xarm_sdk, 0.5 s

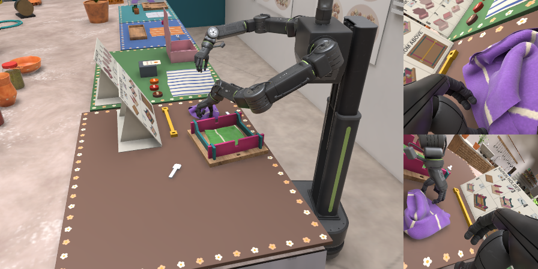R 581 -275 171, 7 12 -99, 50 85 14, 34, tips 12 16 104, 20 63 105, 5 63 105, -8 33 56, -18 33 50. L 561 -19 17, 0 0 -100, -93 37 0, 36, tips 13 -15 104, 20 -64 105, 5 -63 105, -8 -34 56, -18 -33 50. Base. Camera 494 1516 851, 5 -85 -52, -100 -4 -2
right.set_servo_cartesian([581.5, -274.9, 171.3, 171.9, 0.1, 149.7])
right.set_gripper_position(357)
right.move_thumb(12.5, 16.2, 104.4)
right.move_index(19.6, 62.6, 105.5)
right.move_middle(5.2, 62.7, 105.2)
right.move_ring(-8.3, 33.5, 55.7)
right.move_little(-17.6, 33.1, 50.2)
left.set_servo_cartesian([561.5, -19.1, 17.4, -179.9, 0.1, -111.9])
left.set_gripper_position(376)
left.move_thumb(12.8, -15.3, 104.1)
left.move_index(19.6, -63.8, 105.2)
left.move_middle(5.5, -63.3, 104.9)
left.move_ring(-8.2, -33.9, 55.8)
left.move_little(-17.9, -32.8, 50.5)
base.move(0.0, 0.0, 0.0)

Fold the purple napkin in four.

right.set_servo_cartesian([581.5, -274.8, 171.7, 171.9, 0.1, 149.7])
right.set_gripper_position(355)
right.move_thumb(12.6, 16.0, 104.4)
right.move_little(-17.8, 33.1, 49.9)
left.set_servo_cartesian([560.6, -19.7, 10.6, -180.3, 0.2, -111.9])
left.set_gripper_position(380)
left.move_thumb(12.9, -14.8, 104.2)
left.move_index(20.5, -63.8, 105.2)
left.move_middle(5.5, -63.5, 104.9)
left.move_ring(-8.3, -33.9, 55.9)
left.move_little(-17.7, -32.8, 50.5)
base.move(-0.1, -0.1, 0.0)
